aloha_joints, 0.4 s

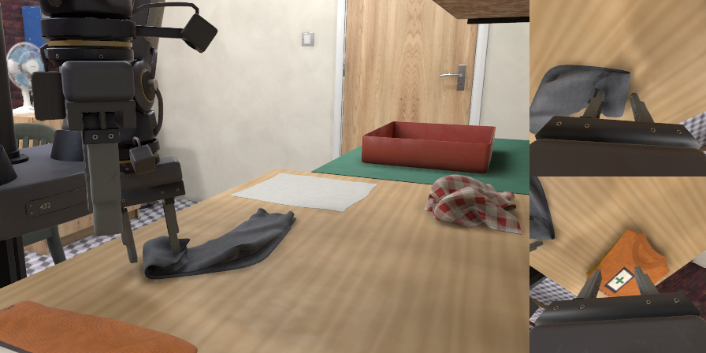R joints 12 34 8 82 -27 65 -43, 529 -300 163, 0 0 -100, 77 -64 0, 60. L joints -39 61 4 95 -39 45 26, 399 -86 29, 10 9 -99, -72 -68 -14, 48. Torso joints 515. Base. Camera 831 -594 281, -44 87 -22, 89 45 0
[-0.684, 1.062, 0.065, 1.655, -0.674, 0.778, 0.461, 0.43, 0.203, 0.591, 0.147, 1.427, -0.478, 1.143, -0.750, 0.54, 0.515, 0.000, 0.000, 0.000]

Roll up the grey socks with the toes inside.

[-0.672, 1.077, 0.053, 1.659, -0.685, 0.749, 0.462, 0.08, 0.203, 0.591, 0.147, 1.427, -0.477, 1.143, -0.751, 0.54, 0.515, 0.000, 0.000, 0.000]
